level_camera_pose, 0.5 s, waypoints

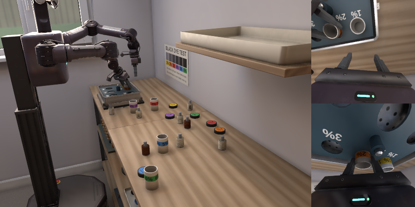R -226 498 1794, 33 87 38, -75 0 66, 47. L -170 439 1909, 0 100 0, -7 0 100, 68. Base. Camera 587, -2 33 94, 100 6 0
R443625699533587538425500566047 L457610727500600500493500600068 B500500500

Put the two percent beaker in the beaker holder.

R443625698533587538425500566068
